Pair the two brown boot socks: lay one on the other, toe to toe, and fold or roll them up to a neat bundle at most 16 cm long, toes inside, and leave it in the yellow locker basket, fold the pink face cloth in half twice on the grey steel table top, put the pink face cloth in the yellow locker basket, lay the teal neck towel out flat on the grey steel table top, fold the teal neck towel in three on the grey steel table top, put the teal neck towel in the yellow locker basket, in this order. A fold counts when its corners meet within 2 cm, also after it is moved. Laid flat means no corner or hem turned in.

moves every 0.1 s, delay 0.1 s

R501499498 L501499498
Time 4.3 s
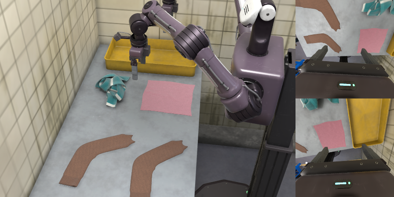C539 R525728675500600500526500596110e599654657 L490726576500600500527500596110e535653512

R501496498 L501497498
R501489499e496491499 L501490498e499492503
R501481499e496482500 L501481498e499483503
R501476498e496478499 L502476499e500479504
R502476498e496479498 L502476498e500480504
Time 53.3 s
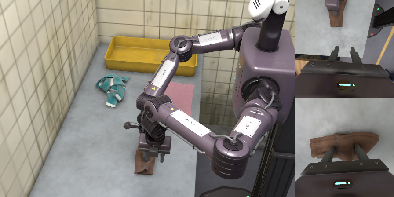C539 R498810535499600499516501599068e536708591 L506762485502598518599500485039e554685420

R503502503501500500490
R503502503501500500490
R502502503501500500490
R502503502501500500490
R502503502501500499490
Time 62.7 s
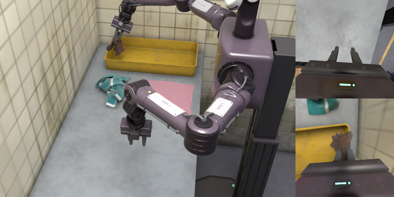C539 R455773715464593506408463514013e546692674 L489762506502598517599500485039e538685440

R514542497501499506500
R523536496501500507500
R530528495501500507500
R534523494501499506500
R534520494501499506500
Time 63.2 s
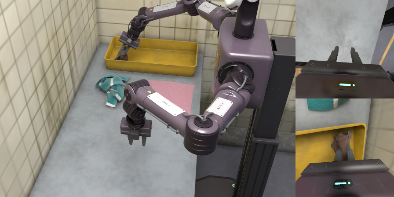C539 R464795714454589508413453514013e561701683 L489762506502598517599500485039e538685440

R530517495501499506500
R523512496501499505500
R517508496500500503521
R509504498
hold
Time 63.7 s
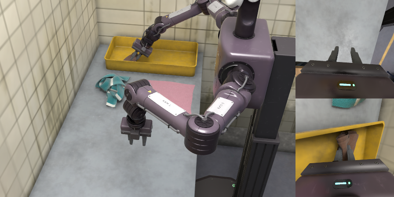C539 R479803712446584508417446513013e577703688 L489762506502598517599500485039e538685440

R501499499
hold
hold
hold
hold
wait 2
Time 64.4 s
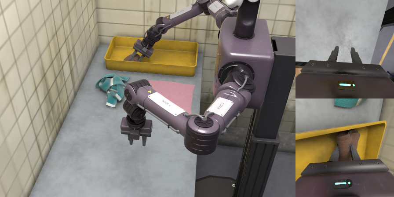C539 R479804712446584508417446513034e578703688 L489762506502598517599500485039e538685440

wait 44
R500499500
R499499500
R500499500
Re496498499
hold
hold
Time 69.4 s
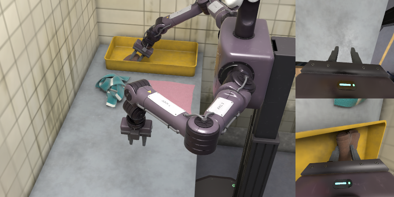C539 R479804712446584508417446513034e577702688 L489762506502598517599500485039e538685440

hold
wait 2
R503495499
R506491498
R510484498
R514478498
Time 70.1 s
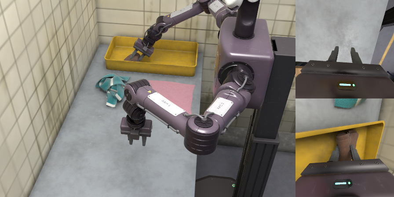C539 R480802712446584508417446513034e579701689 L489762506502598517599500485039e538685440

R516472497500500496500
R515468496499500491500
R510468493497499487500 L501501502
R507471488496499483500 L501503506500499500500
R505477475496498482500 L501505513501498500500
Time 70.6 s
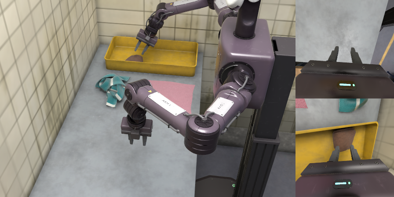C539 R487786709459591505410459513034e586697690 L490762507502598517599500485039e538685440

R505484462496497484500 L503507521501497500500
R507491450495496489500 L505509530501497500500
R509497440495495493500 L507511536502496500500
R510500436495495494500 L509512538502495500500
R509501435494495494503e484495496 L510512538502495500500e477499520
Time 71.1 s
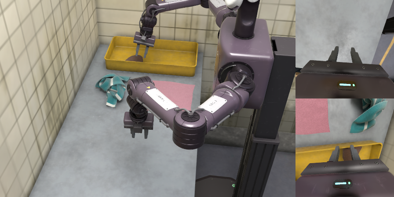C539 R490780684480598495402480509034e577694689 L492767522502598520600500492039e530685446

R508501435494495495500e483494496 L509512538502496500500
R507500436495494495505 L510513537502496500500
R509501436495494495500 L511513538502496500500
R509501436495495495500 L511512538502495500500
R508501437495495495500 L511511537502495501500
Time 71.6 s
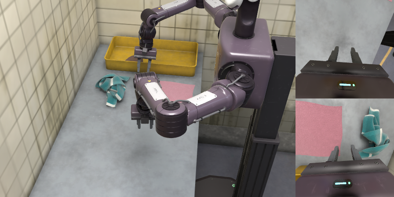C539 R494781649490598484400490500039e569693686 L497775544500597522600500500039e517686458

R508501439495495495500e470499487 L510511535502496501500
R508500443495495496500 L509511533502496500500e483506529
R507499450496496496500 L508510530502496500500
R506500460497497497500 L506507523
R504501472498498498500 L504505515501499500500
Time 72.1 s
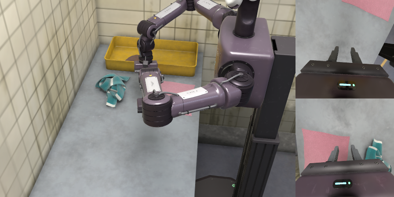C539 R497782618500597476400499492039e554693680 L502781562498597525600500508039e508690473

R502499486 L503502508501499500500
R501498495499499500500
hold
R501499500500500500500
hold
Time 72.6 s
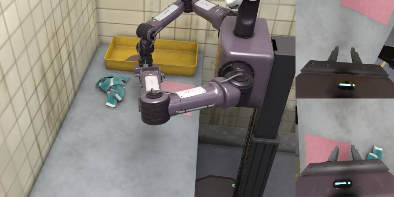C539 R498782613502597474400500491039e550694677 L503782565498597526600500509039e506692477

R501500500
L500499498
R501500500 L500499497
hold
L501500499
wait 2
B499497495
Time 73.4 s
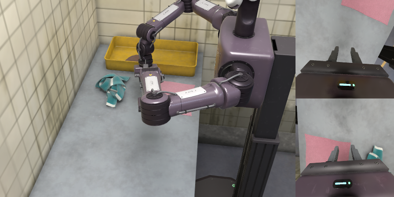C539 R498782613502597474400500491039e550694677 L502782565498597526600500509039e506692477

B496487482
B490474464
B486464449
R505500508 B483458442
B483458442
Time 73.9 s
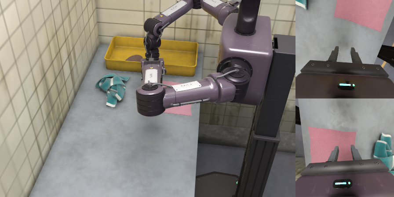C539 R508782631500597475400500500039e568694691 L508782583501596527600500499039e504692496

B486464450
B490475464
B495488482
hold
hold
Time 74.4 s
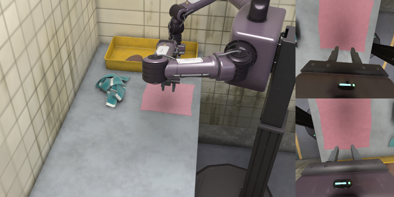C539 R533782663495596474401499517039e599694710 L525782615504597525599500483039e505692527

hold
hold
hold
hold
hold
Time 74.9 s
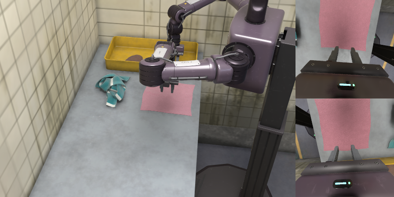C539 R532782661496597475401500517039e599694710 L524782613504597526599500483039e505692527

hold
hold
R501504499 L501504499
R501511500 L501511500
R501520500 L501521500
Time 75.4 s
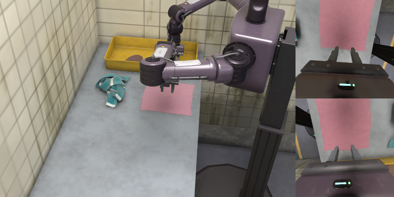C539 R532783661496597475401500516039e599695710 L524783613504597526599500483039e505692527

R500528500 L501529500
R499536500500499500500 L500536499500499500500
R499540500 L500540499e501521508
R500537499 L501537499e501517508
R501531499 L501531499
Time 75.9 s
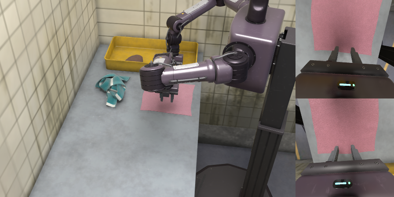C539 R531800662496597474401500516039e595702708 L523800614505597525599500484039e505702530

R501522499 L501523499
R502514500 L501515499
R501506499 L501506499
R501501499
hold
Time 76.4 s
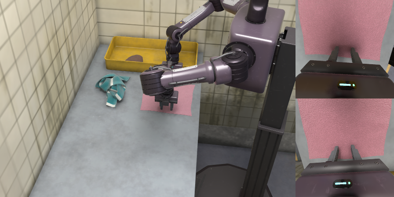C539 R531812662496597474401500516039e593707706 L524812614504597526599500484039e506708532

hold
hold
hold
hold
R501499499 L501500500
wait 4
R501501498
R500502498 L501501499
R501502498
R501503499
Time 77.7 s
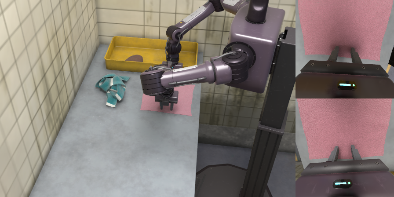C539 R531812661496597475401500516039e593707706 L524812614504597526599500484039e506708532

R501502499 L501501500
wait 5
R501501500500500500490 L501502499500500500490
R501501500500500500490 L501502499500500500490
R501502499500500500490 L501501499500500500490
hold
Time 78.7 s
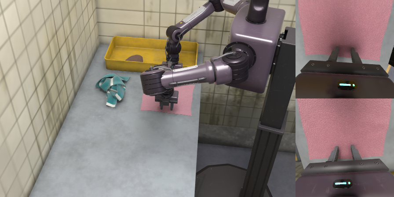C539 R531812661496597475401500516038e593707706 L524812614504597526599500484039e506708533

R502502500500500500490
R502502500500500500490 L501502499500500500490
R502501500500500499490 L501502499500500500490
R502502500500500499490 L501502499500500500490
R501502500500500500490 L501501499500500500490
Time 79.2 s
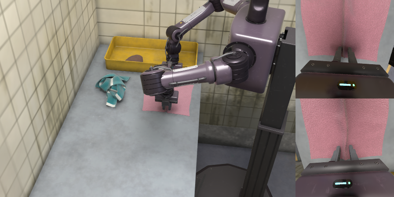C539 R531812661496597474401500516020e593707706 L524812614504597526599500484013e506708533

R502502500500500500490 L501502499500500500494
R502502499500500500491
R502503499 L501502499500500500495
R502503500500500500495
hold
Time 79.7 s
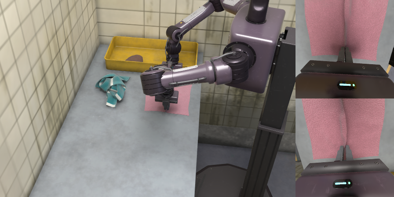C539 R531812661496596474401500515003e593708706 L524812614504597526599500484002e506708533

hold
R502502500
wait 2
R498499501 L497498499
R493495501501501499500 L492494500
R484488502 L484487502
R477481503 L477481503
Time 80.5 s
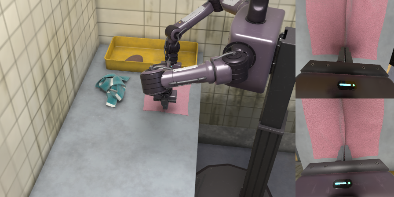C539 R529810662496597475401500516002e592707705 L521810615504597526599500484002e506707532

R471475504 L471475504
R467472504 L467472504499500500500
R464471505 L464471505e498482505
R463471505501500501500 L463471505500499502500e498482506
R462471505501500503500 L461471505501500503500e498484505
